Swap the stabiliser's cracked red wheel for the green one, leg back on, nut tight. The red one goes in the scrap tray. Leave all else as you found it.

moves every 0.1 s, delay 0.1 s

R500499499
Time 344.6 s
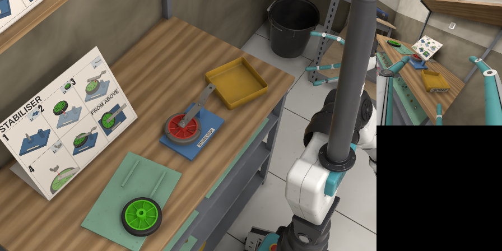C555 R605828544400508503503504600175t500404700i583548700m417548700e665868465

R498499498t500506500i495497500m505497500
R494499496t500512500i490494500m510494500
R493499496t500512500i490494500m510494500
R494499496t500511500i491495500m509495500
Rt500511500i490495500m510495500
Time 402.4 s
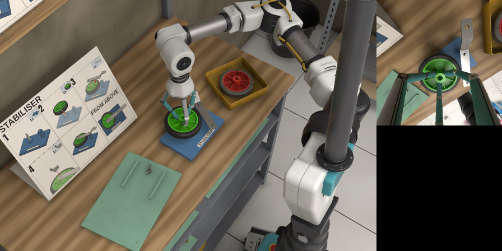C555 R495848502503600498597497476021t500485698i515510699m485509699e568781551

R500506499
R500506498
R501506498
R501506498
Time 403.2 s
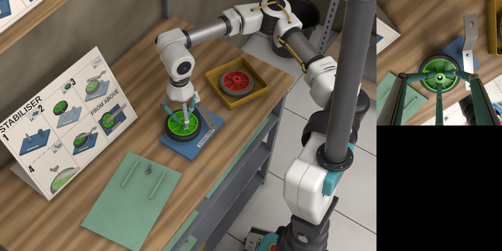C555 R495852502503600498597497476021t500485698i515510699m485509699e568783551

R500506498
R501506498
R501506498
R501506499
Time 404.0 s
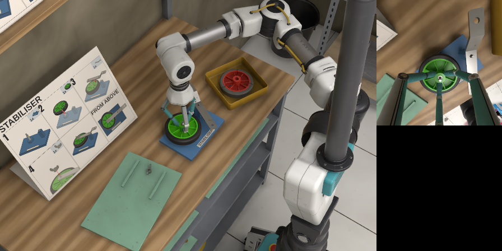C555 R495857502503600498597497476021t500485698i515510699m485509699e568786551

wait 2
Rt499509497i483492494m517491493
Rt500499500i500500501m500500501
R501501499i501500500m499500500
Rt500499500i501501500m499501500
Rt500498500i501501500m499501500
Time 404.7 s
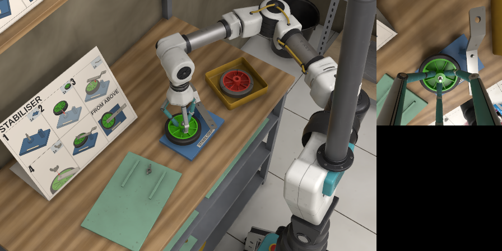C555 R495857502503600498597497476025t500483698i517511699m483510700e568786551

R501499499t500497500i502501500m498501500
R501492499t500489501i508505500m493504500
R502483499500499501500t500481501i515509500m488506500
R509474499502495504500t500478501i517510500m485508500
R517470500504489507500t500483500i515508500m485509500
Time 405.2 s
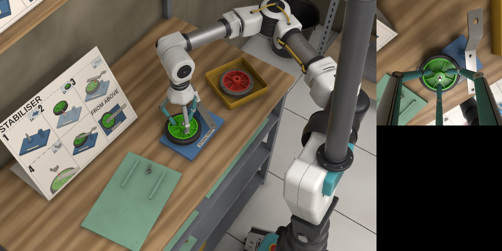C555 R496854502502600498597498477058t500463699i531519699m471517700e569784551

R525473501506484510500t500488500i511506500m487508500
R529478502507480511500t500494500i506503500e538487514
R531484502508479512500m496502500e542489514
R532487502509479511500
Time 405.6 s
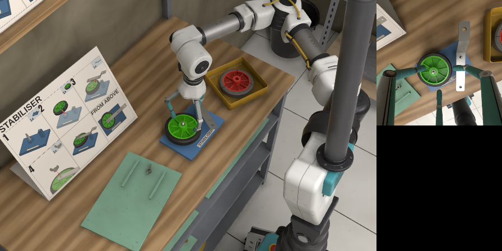C555 R502847503492600503599508492083t500452699i541524699m459524700e576781554

R533488502510479511500
R533489502510479511500
R533490502511479511500
R532491502512479510500
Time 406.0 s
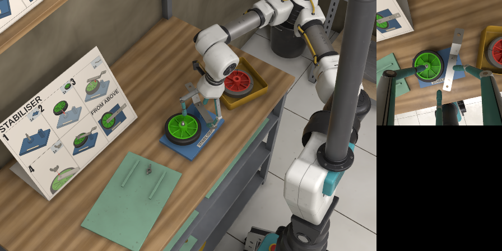C555 R512843504477597511596521519084t500452699i542524699m458524700e592778558

R532492501512479509500
R530493501512481509500
R524493501510485507500
R518494500508489505500
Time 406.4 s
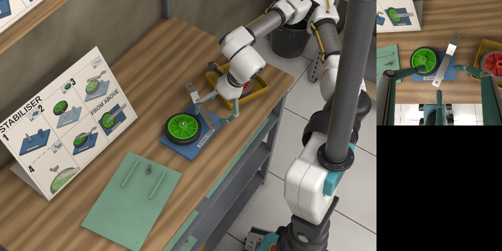C555 R520841506464592517587526541084t500452699i542524699m458524700e604778560

R511495500505493503500
R506497499503496501500
R504498499502498501500
R502500499501499500500
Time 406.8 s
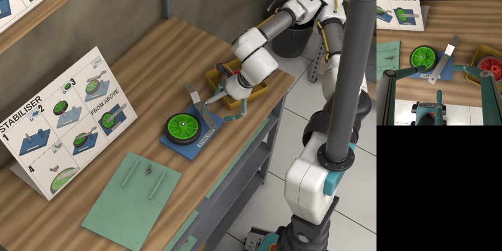C555 R523840506461590519584527547084t500452699i542524699m458524700e608777560

hold
R500501498
hold
R500500498
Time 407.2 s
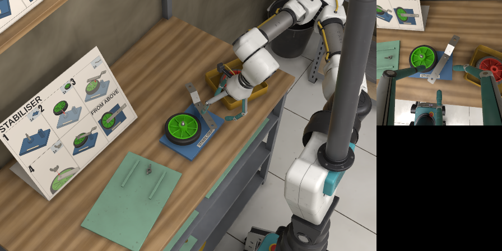C555 R523840506461590519584526548084t500452699i542524699m458524700e608778560

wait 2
R499501499499500498500t500505500i496497500m504497500
R496503500498500495500
R492507502495500490500t500505500i496497500m504498500
R487511504493500486500t500505500i496498500m505498500
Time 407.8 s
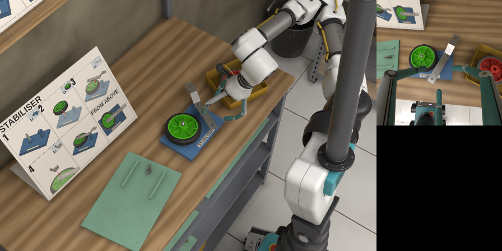C555 R523841506462591518584525548076t500456699i539522699m461522700e607778560

R485514505491501482500t500505500i496498500m505498500
R483516506491501480500t500502500m503498500e474506499
R483518506490501479500t500508499i490494499m510494498e472507498
R484520505491500480500t500502500i498499500m502498500
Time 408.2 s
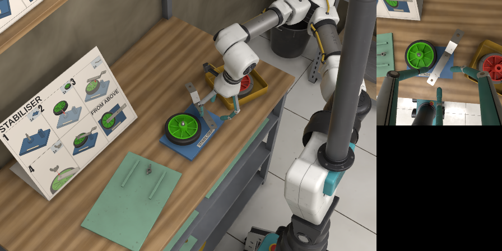C555 R520846508481598509588513545066t500461699i534520699m466520700e598780559

R488519504493500484500t500499500i501501500m499501500
R492516502495500489500
R496511501497500494500
R499507500
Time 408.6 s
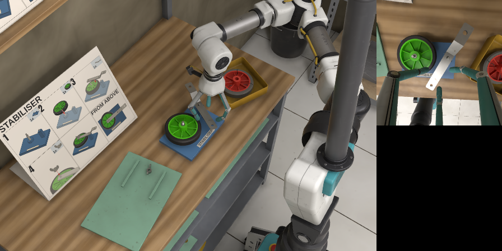C555 R517852509498600501590502544063t500462699i533519699m467519699e591782558

R500505499499500498500
hold
R500501498
R501501498
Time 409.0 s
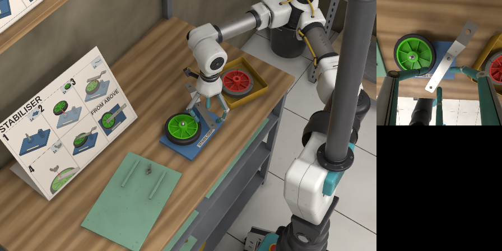C555 R517854509500600500590500544064t500461699i533519699m467519699e590783558

R501500498
hold
hold
Rt500507500i494496500m506496500
Rt500506501i494496501
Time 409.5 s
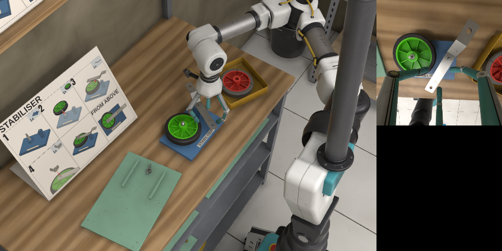C555 R517855509500600500590500544064t500462699i533519699m467519699e590783558

Rt500506501i494497501m506496501
Rt500506500i494497500m506496500
Rt500508500i494496500m506497500
Rt500508500
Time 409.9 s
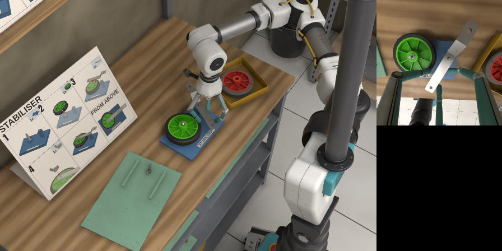C555 R517855509500600500590500544044t500471700i525515700m476514700e590783558

Rt500507500i497498500m502499500
Rt500508499i498498500
Rt500509498i497497499
Rt500510498i496495499m501498500
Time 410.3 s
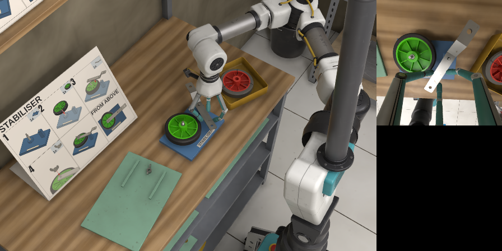C555 R517854509500600500590500544036t500478700i522514700m479514700e590783558

Rt500510497i495494498m501496499
Rt500510497i494492498m501494499
Ri495491497m501491498
hold
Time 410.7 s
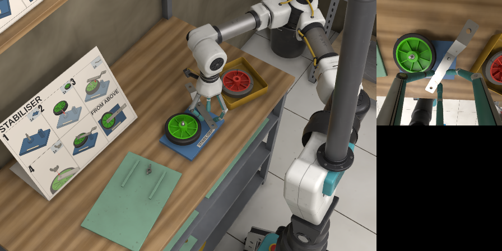C555 R517855509500600500590500544035t500480700i521514700m479514700e590783558

hold
R499498498500503500500
R498498498499506500500
R495497497498511499500
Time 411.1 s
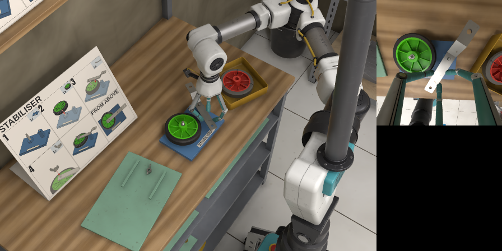C555 R517855509500600500590500543034t500479700i521513699m478513699e590783558

R493497497496516499500
R491496497495520498500
R490496497495523499500
R490495498495524499500
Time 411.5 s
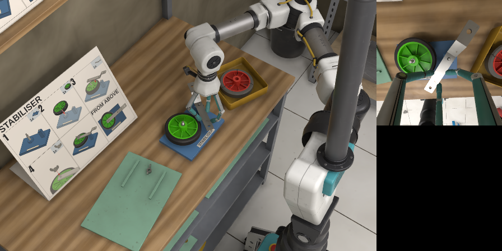C555 R515854508501600495596500528034t500479700i520513699m478512699e589784558

R490495498495525499500
R490495499494525499500
R490495499494524500500
R490496501494524500500e508501502
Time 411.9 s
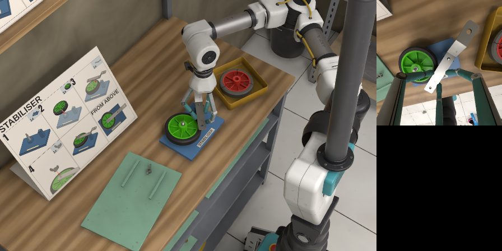C555 R511853507500599489600500502034t500479700i520513699m478512699e589785558

R490495501494524501500
R490496502495524501500
R491496502497523501500
R493497502498519501500
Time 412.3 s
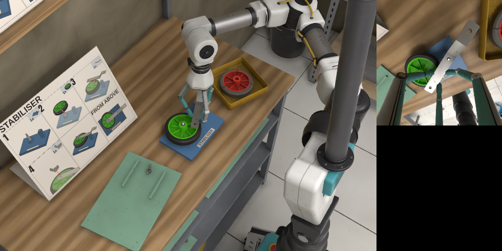C555 R508852508497599484598500480034t500479700i520513699m478512699e590785558

R495496501499513500500
R497497501499508500500
R499497500500505500500
hold
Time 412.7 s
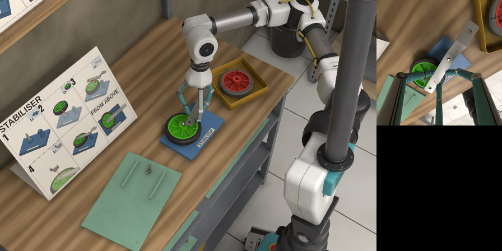C555 R506851508493598483593500464035t500479700i520513699m478512699e591785559

R500499499
R500500498
hold
hold
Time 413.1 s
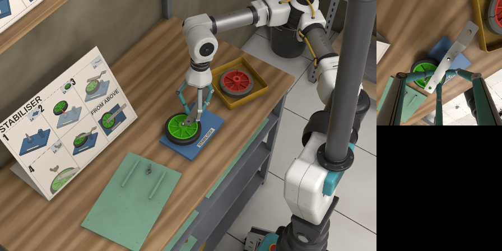C555 R506851508493598483592500462035t500479700i520513699m478512699e591785559

hold
R499500499501505500500
R497501499502511501500
R495501500502515501500
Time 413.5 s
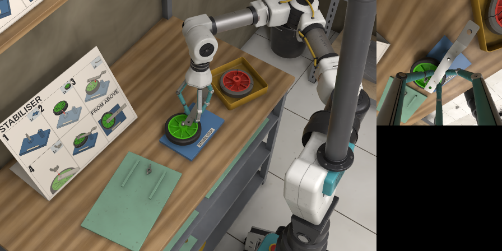C555 R506851508493598483592500461035t500478700i520513699m478512699e591785559

R494500500502517500500
R495499500502514499500
R495499500502511499500
R497500499502506499500
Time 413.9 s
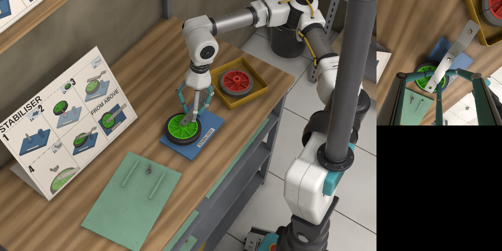C555 R504852509490599487585501447034t500478700i520513699m478512699e590784558

R498501498503503498500
R499501497504501497500
R499502497505501497500
R499502497506500496500
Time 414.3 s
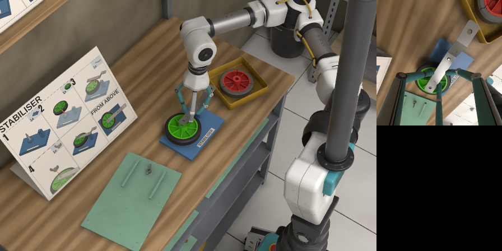C555 R503853509492599490582501443034t500478700i520513699m478512699e587783558

R499503497507500496500
R499503497507500495500
R499503497507500495500
R500503497506500495500
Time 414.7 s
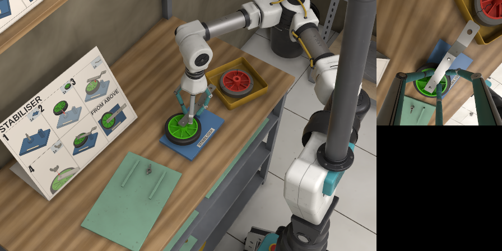C555 R503854509496600497582501443034t500478700i520513699m478512699e581782556

R500502497505500496500
hold
hold
hold
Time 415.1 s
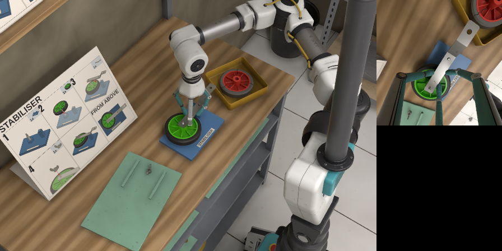C555 R503855509500600502582501443034t500478700i520513699m478512699e578781555

R500500499501500500500
hold
hold
hold
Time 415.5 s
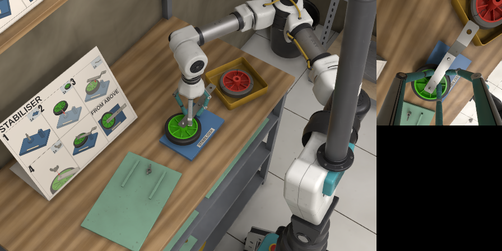C555 R503855509500600503582501443035t500478700i521514699m478513699e578781555

R500499499t500501500i500499500m501500500
Rt500499500i500499500m500500501
Ri501500500m499500500
Rt500499500i501500500m498500500
Rt500498500i502501500m497501500
R500497498t500497500i503501500m497501500
R501491498t500490500i509504500m493504500
R499484496500500501500t500486499i513506500m488507500e502491500
R494478485500497504500t500483499i515508500m485509500
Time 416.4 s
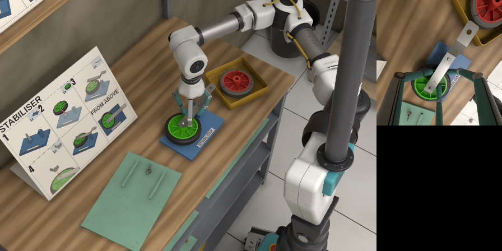C555 R503854509500600503582501443046t500472700i525516699m474515699e578781555

R487475472500494509500t500488499i511506500
R479480458500490514500t500493500i505502500m495503500
R474487449500488517500
R472496443500487519500
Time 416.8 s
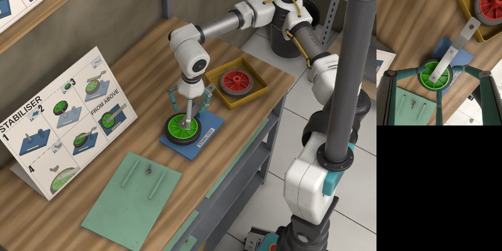C555 R498847501491600503585509448080t500454699i540523699m460523699e574777553

R470503441501487520500
R470509439502487521500e473503487
R470513440503487521500
R471517441503488520500
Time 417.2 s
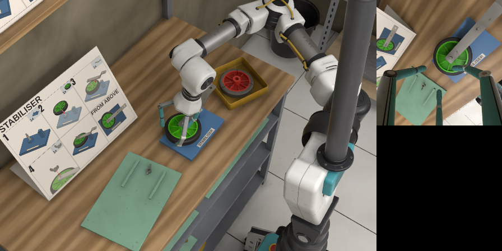C555 R487848484470596502587528460080t500453699i540523699m460523699e565777549

R473519445503489519500
R479515457502491515500
R486510469502493511500
R492505481501496507500
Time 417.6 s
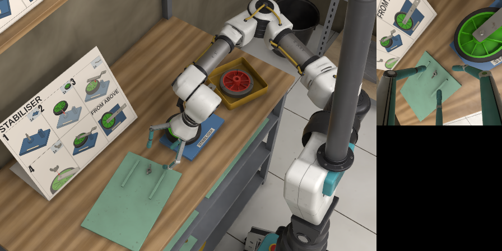C555 R478853469453588501585545471080t500453699i540523699m460523699e556780544

R496504488
R498502493500499502500
R499502496
hold
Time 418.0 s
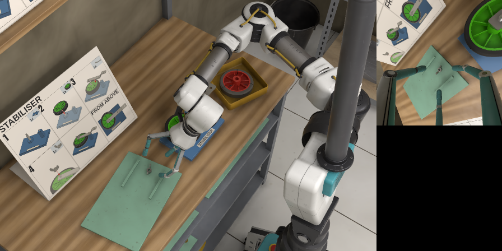C555 R476855465449586500583549474080t500453699i540523699m460523699e554782543

R500501498
hold
hold
hold
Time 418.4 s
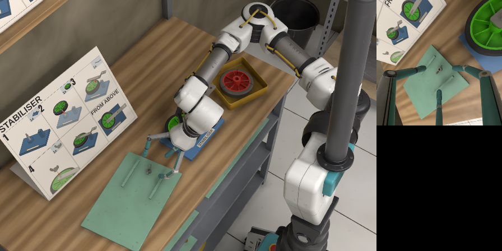C555 R476855465449586500583549474080t500453699i540523699m460523699e554782543

R498500499500500498500t500503500i498499500m502499500
R496501499500500495500t500505500i496498500m504498500
R492504499501500490500t500505500i496498500
R488506499501500485500t500505500i496498500m504498500
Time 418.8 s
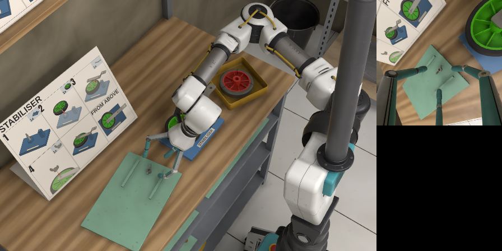C555 R475856465453588500585546474072t500458699i537521699m463522699e552782542

R485508499501500481500t500505500i496498500m504497500
R483509498501500479500t500505500i496498500m504497500
R482510498500499478500t500505500i496498500m504497500
R482511498500499477500t500505500i496497500m504498500
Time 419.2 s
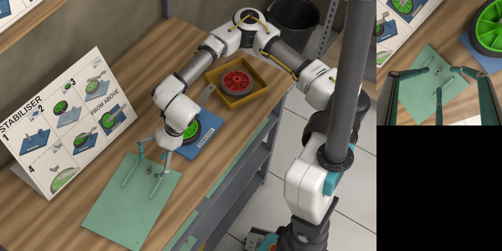C555 R471859465472596501593527474061t500464699i532519699m467519700e545783535

R483514499500500478500t500505500i496497500m505498500
R486517498500500480500t500505500i496498500m505498500
R490519498500500484500t500505500i496498500m504498500
R495518498500500489500t500505500i496498500m504497500
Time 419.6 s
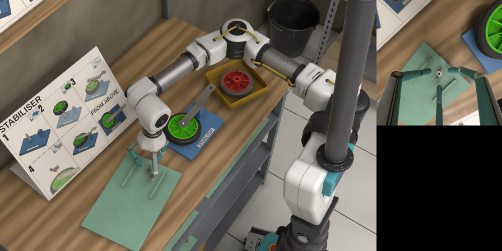C555 R468864465492600500596508474050t500470699i528516699m472516700e538785529

R498513499t500505500i496498500m504497500
Rt500505500i496498500m504497500
Rt500505500i496498500m504498500
R500501499t500505500i496498500m505498500
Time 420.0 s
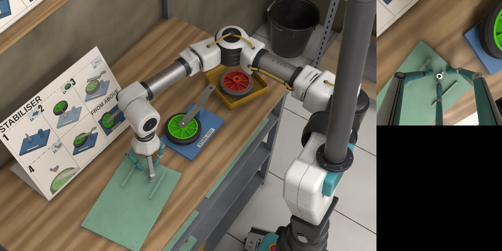C555 R468868465500600500597500474037t500478699i523513699m478513700e534788524

R500500499t500505500i496497500m504498500
Rt500505500i496497500m504497500
Rt500505500i496498500m504497500
Rt500505500i496498500m504497500
